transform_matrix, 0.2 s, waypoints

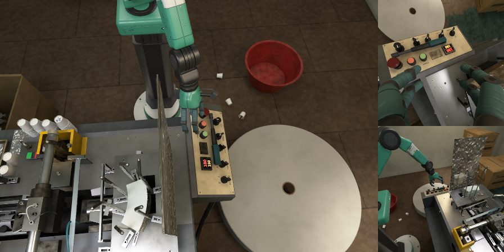R 606 178 1043, 37 10 -92, 90 -30 33, 77, tips 18 -47 147, 18 46 146, -18 47 146, -18 -47 147. Camera 983 120 1832, -42 4 -91, 9 100 1
matrix: 0.244 0.895 0.373 0.606 0.949 -0.299 0.097 0.178 0.199 0.331 -0.923 1.043; gripper: 0.077; thumb: 0.018 -0.047 0.147; index: 0.018 0.046 0.146; middle: -0.018 0.047 0.146; ring: -0.018 -0.047 0.147

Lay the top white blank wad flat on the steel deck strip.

matrix: 0.348 0.824 0.446 0.612 0.891 -0.439 0.114 0.154 0.290 0.358 -0.887 1.054; gripper: 0.078; index: 0.018 0.047 0.146
